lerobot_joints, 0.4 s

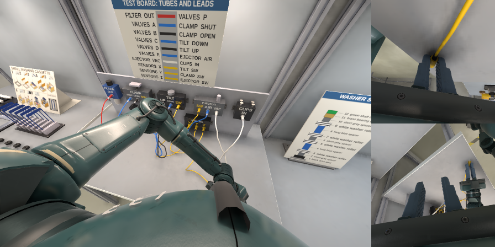R joints 120 118 -101 122 106 -97 -52, 260 -435 282, 19 34 -92, -88 47 -1, 28. L joints 76 -4 -125 91 99 -26 -40, 232 -154 16, -33 -48 -81, 83 -56 0, 12. Torso joints 500. Base. Head 15 45. Camera 106 23 591, 68 18 -71, 26 -97 0
{"right_j1.pos": 120.2, "right_j2.pos": 118.4, "right_j3.pos": -100.9, "right_j4.pos": 122.5, "right_j5.pos": 105.6, "right_j6.pos": -97.0, "right_j7.pos": -52.3, "right_grip.pos": 26, "left_j1.pos": 75.7, "left_j2.pos": -3.6, "left_j3.pos": -124.5, "left_j4.pos": 91.4, "left_j5.pos": 98.7, "left_j6.pos": -26.3, "left_j7.pos": -40.5, "left_grip.pos": 11, "t1.pos": 500.3, "forward.pos": 0.0, "left.pos": 0.0, "turn_left.pos": 0.0, "pan.pos": 15.0, "tilt.pos": 45.0}

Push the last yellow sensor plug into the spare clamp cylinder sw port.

{"right_j1.pos": 120.1, "right_j2.pos": 118.3, "right_j3.pos": -100.9, "right_j4.pos": 122.3, "right_j5.pos": 105.6, "right_j6.pos": -97.1, "right_j7.pos": -52.4, "right_grip.pos": 26, "left_j1.pos": 75.7, "left_j2.pos": -3.8, "left_j3.pos": -124.6, "left_j4.pos": 90.8, "left_j5.pos": 98.3, "left_j6.pos": -26.0, "left_j7.pos": -40.2, "left_grip.pos": 0, "t1.pos": 499.7, "forward.pos": 0.0, "left.pos": 0.0, "turn_left.pos": 0.0, "pan.pos": 15.0, "tilt.pos": 45.0}
